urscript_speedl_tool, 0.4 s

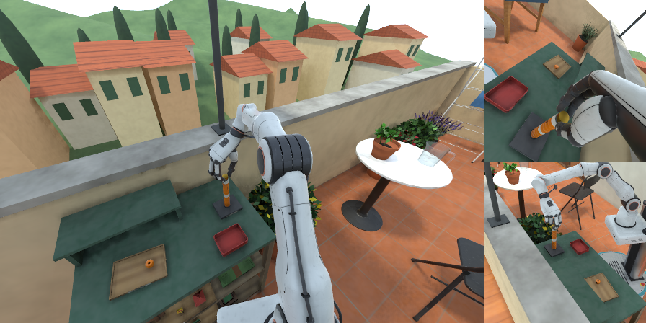R -77 572 611, 0 100 -1, -83 -1 -56, 18, tips 20 48 176, 35 87 178, 8 87 176, -14 61 79, -31 59 72. Base. Camera 1566, 0 62 78, 100 0 0

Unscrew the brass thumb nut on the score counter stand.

speedl(in_tool([0.000, 0.000, -0.001, 0.01, -0.01, 0.18]), a=5)
rq_move(201)
set_thumb([0.001, -0.020, 0.001])
set_index([-0.003, 0.018, 0.001])
set_middle([0.001, 0.019, 0.002])
set_ring([0.000, -0.002, 0.005])
set_little([-0.001, 0.000, 0.006])
set_base([0.000, 0.000, 0.000])
